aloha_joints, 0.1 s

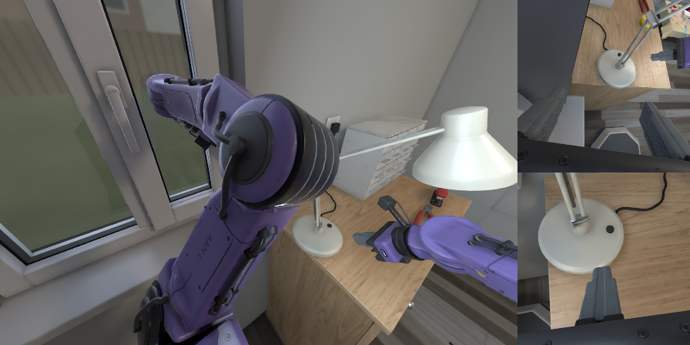R joints 139 -10 41 81 26 -34 117, 521 182 93, 16 65 -74, 98 -5 18, 0. L joints 152 -17 -96 111 120 -142 138, 302 467 302, 62 -27 -73, -19 -96 20, 94. Torso joints 714. Camera 101 75 504, 48 71 -51, 83 -56 0
[2.651, -0.298, -1.684, 1.940, 2.092, -2.476, 2.406, 1.00, 2.424, -0.170, 0.713, 1.419, 0.450, -0.597, 2.043, 0.00, 0.714]

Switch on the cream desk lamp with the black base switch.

[2.653, -0.300, -1.684, 1.940, 2.091, -2.477, 2.407, 1.00, 2.367, -0.274, 0.704, 1.299, 0.449, -0.525, 2.048, 0.00, 0.714]
